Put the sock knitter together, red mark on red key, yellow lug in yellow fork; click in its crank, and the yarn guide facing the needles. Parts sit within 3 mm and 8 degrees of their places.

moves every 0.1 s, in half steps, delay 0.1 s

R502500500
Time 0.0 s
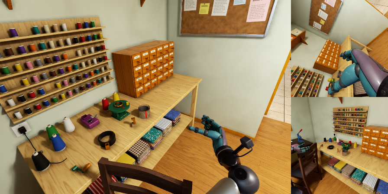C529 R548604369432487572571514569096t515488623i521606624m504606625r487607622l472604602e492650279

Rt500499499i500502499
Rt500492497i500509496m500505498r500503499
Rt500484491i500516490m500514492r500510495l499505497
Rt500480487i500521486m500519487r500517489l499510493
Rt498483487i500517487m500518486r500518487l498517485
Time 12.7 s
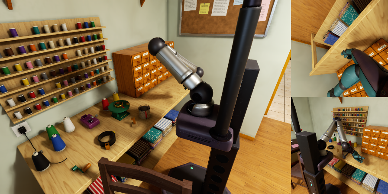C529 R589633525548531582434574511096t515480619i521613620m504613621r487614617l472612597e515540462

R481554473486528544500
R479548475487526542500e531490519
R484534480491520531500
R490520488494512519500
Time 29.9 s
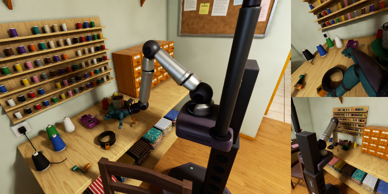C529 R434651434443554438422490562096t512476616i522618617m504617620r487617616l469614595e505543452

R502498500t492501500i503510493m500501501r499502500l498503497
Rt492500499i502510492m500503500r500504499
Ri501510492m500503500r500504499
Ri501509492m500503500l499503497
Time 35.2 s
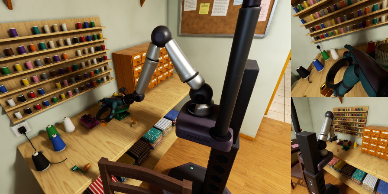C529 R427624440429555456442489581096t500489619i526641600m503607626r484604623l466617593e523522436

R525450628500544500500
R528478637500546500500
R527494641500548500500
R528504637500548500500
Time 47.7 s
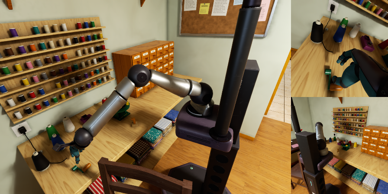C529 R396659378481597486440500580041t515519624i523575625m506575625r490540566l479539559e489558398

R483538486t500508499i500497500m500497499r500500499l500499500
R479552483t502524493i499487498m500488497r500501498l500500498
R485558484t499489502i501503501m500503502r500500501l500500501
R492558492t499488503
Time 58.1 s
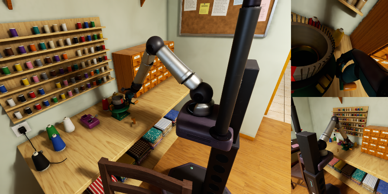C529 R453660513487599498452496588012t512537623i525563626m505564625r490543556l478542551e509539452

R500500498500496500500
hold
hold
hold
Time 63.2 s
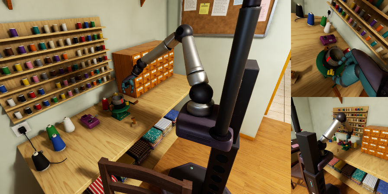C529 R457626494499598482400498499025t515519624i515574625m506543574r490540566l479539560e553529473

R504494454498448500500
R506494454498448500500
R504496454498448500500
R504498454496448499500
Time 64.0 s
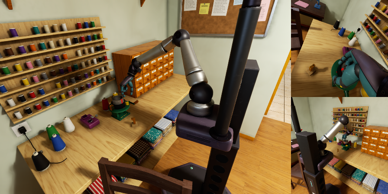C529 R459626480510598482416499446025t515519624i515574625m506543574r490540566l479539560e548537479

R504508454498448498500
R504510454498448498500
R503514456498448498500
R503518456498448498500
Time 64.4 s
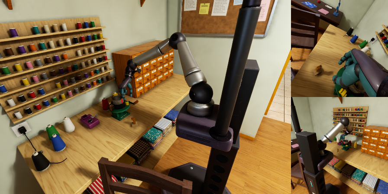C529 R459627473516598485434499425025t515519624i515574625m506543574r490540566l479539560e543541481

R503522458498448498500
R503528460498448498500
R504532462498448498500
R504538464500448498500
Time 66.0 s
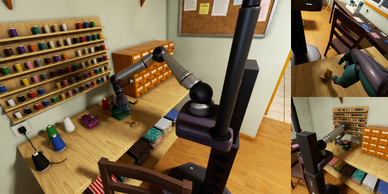C529 R461645458526597503512500401025t515519624i515574625m506543574r490540566l479539560e519557480

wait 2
R508518500t500505500i500496500
R516536501500498500500
R524558503i500496500
R528566504
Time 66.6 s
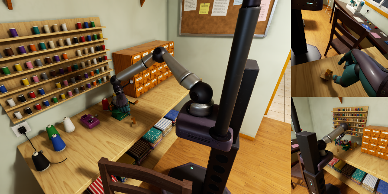C529 R462650458526597503513500401019t515524624i515571625m506543574r490540566l479539560e519559481

R528566504t501510498i501489498m500500498r500500498l500500498
R526560502t500503499i500496499m500501500r499500500l501500500
R520548500t501513497i502487497m500500498r500500498l500500498
R516536501t499495501i499505501m500500502r500500501l500500501
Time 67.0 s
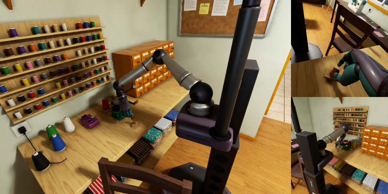C529 R466659458526597503513500401009t515530623i516563624m506544573r490540565l479539559e519563483

R512524501m500500501
Rt499492502i498508502
hold
Ri500501500
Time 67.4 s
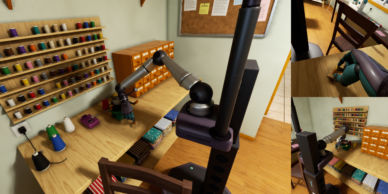C529 R467662459526597503513500401016t514525624i515569625m506544574r490540566l478539559e519564484

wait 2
Rt501506500i500496500
hold
Ri500496500
Rt500504500i500496500
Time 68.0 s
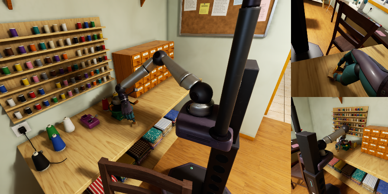C529 R467662458526597503513500401011t515529624i515566625m506544574r490540566l478539559e519564484

Rt500504500i500496500
Ri500496500
Rt500504500i501495500
Rt499500500i501495500
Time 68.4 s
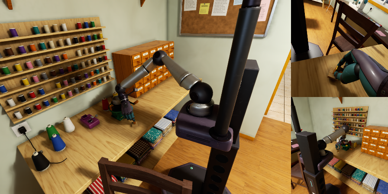C529 R467662459526597503513500401005t515533625i516562626m506544574r490540566l478539559e519564484

Rt500507498i501493498
Rt502521492i503480492m500500498r500500498l501500498
Rt505535483i506469483m500500497r500500497
Rt505537481i507466481m500500497l501501497
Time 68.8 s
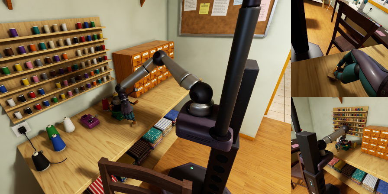C529 R467662458526597503513500401003t515534624i516559625m506544573r490540565l479539558e519564484

Rt505537481i507466480m500500497r500500497
Rm500500497r500500497l501500498
Rm500500497l500500498
Rt506536481m500500497r500500497l500500498
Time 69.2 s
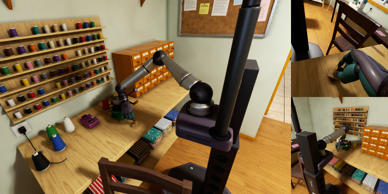C529 R467662459526597503513500401002t515535624i516559625m506544569r490540561l479540556e519564484

hold
Rm500500497r500501497l500501498
hold
R500494500
R500478500i507465480m500500497r500501498l500501498
R500456500
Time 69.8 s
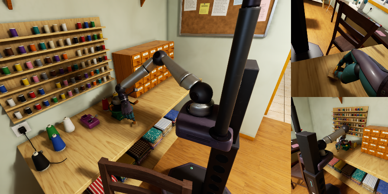C529 R467662459526597503513500401002t515535624i516559625m506544565r490541557l478541552e519564484

R498428502500506500500
R495406503500514500500m500501499r499501499
R488404508500528500500
R483410511498540500500
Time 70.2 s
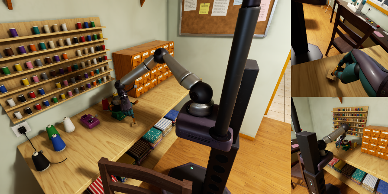C529 R466652459526597503509500400002t515535624i516559625m507545562r490542556l478542551e523556483

R478422516498548500500
R476428517500550500500
R476430517500552500500
R476432515500552500500
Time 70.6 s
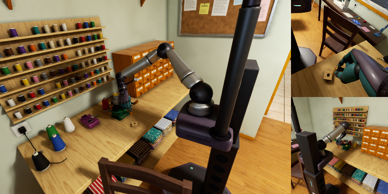C529 R463640461526597496485500401002t515535624i516559625m507545562r490542556l478542551e529550482

R476434515500552500500
R474438517500552500500
R474444517500552500500
R471450518500554500500
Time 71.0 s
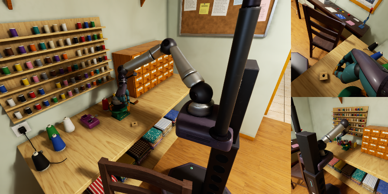C529 R459630463524596489458500409002t515535624i516559625m507545562r490542556l478542551e534544480

R469458518500554500500
R469466520500554500500
R467474521500552500500
R467480521500552502500
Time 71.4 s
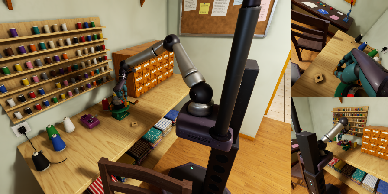C529 R453624466520596483434500425002t515535624i516559625m507545562r490542556l478542551e538539478

R464486523500552502500t507536481r500501500
R465490521500552502500
R465496521500552500500
R464498523500552500500
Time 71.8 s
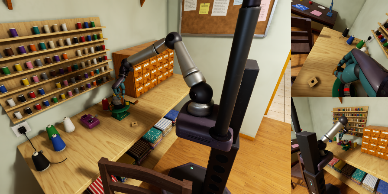C529 R447622469513596477414500448002t516535624i516559625m507545562r490543556l478542551e539537476

R465502521500554500500
R465504521500554500500
R465506521500554500500
R465506519502552502500
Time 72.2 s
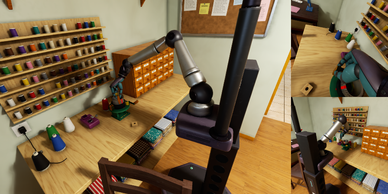C529 R441623473507596474403500475002t516535624i516559625m507545562r490543556l478542551e539534473

R467504519502552502500
R469502518502552502500
R472500516500552500500
R474498515500552500500
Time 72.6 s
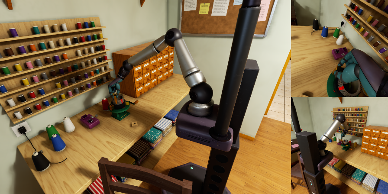C529 R435624476499596473400500502002t516535624i516559625m507545562r490543556l478542551e537531469

R475496513500552500500
R477494513500554500500
R477492513502554500500
R479494514502552500500
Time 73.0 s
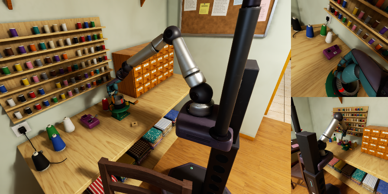C529 R431623477493596474404500527002t516535624i516559625m507545562r490543556l478542551e533527461

R479494512502550500500
R479494512502548500500
R481498510502544502500
R484506509500536502500
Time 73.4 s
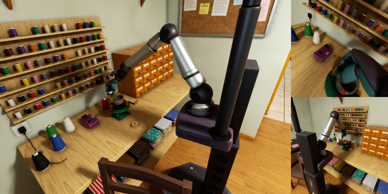C529 R427623480486596478416500554002t516535624i516559625m507545562r490543556l478542551e526524449

R490520506500526500500
R495530503500516500500
R500528502
hold
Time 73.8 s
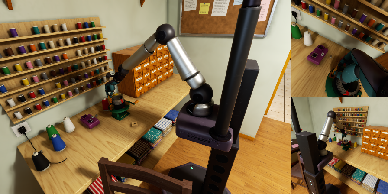C529 R425626480483596479422500563002t516535624i516559625m507545562r490543556l478542551e522525445

hold
hold
hold
hold
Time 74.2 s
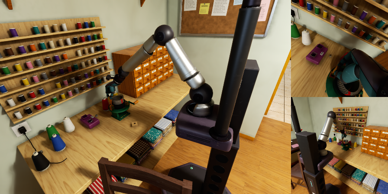C529 R425628481483596479423500563002t516535624i516559625m507545562r490543556l478542551e521526445

R502500498500502500500
R502504498502508498500
R504508499502514498500
R504510499502518498500
R504512499502516498500
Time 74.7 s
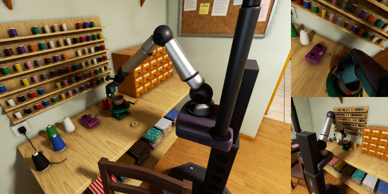C529 R425629480482597481426500567002t516535624i516559625m507545562r490543556l478542551e519526441

R502512500
R502514500
R502514500
R504514501
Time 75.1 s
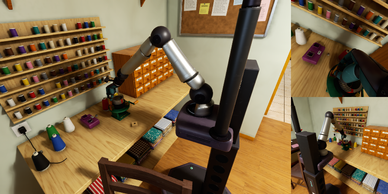C529 R425632480482597483429500571002t516535624i516559625m507545562r490543556l478542551e516527438

R504514501
R504514501
R502514498
R502514498
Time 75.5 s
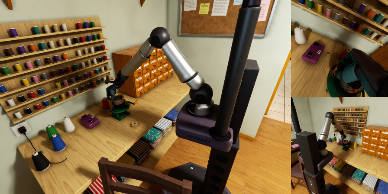C529 R425634481482597483429499571002t516535624i516559625m507545562r490543556l478542551e515527439

R502514498
R502516500
R502518500
R502522500t505536482
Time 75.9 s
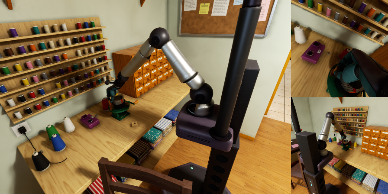C529 R425635481481597483429499571002t516535624i516559625m507545562r490543556l478542551e515528440

R502526498
R504530499
R504536499
R504538499
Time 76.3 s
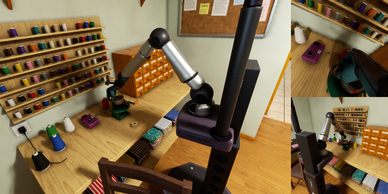C529 R425635481481597483429498571002t517535624i516559625m507545562r490543556l478542551e514528440

R500500500500500498500
R502498500498500498500
hold
hold
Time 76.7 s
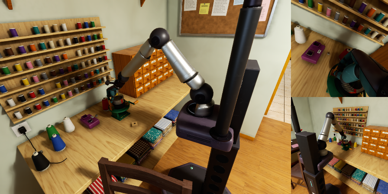C529 R425635481481597483429499571003t516534624i516558625m507545562r490543556l478542551e515528440

Rt504537481i507467481
hold
R504502499t502524491i504479491
R504500499t501504499i501496499
Rt500498500i500502500
Rt501496500i500503500
R504492499t500491500i499507500m500500502r500499501l500499501
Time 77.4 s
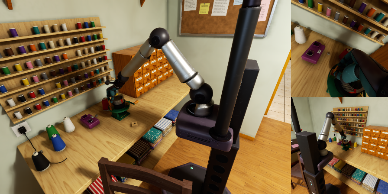C529 R425635481482597483429499571008t516531624i516562625m507545562r490543556l478542551e515528440

R507476504t499480500i499521500r500500503
R513452505t499484500m500499507r500499504l501498505
R529430500t499490500i500512500m500500506r500497505l501499504
R546418485i500502500m500500506r500498506l501498504
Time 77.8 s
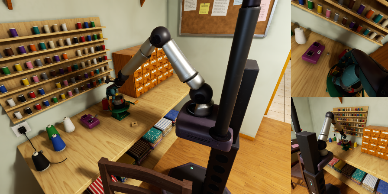C529 R428628481482597483429499571034t515514624i515581625m507545569r490541561l478540555e518525438

R570418462m500499505r500500504l500500504
R584426443500500498500i500499500m500499504r500501503l500500504
R591438432r500500502l500500502
R586450433l501500501
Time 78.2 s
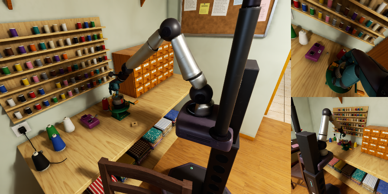C529 R438618474482597483429499571033t515514625i515580625m507544573r490541565l478539559e531516430

R576460443m500500501r500499501
R561470456
R539480472
hold
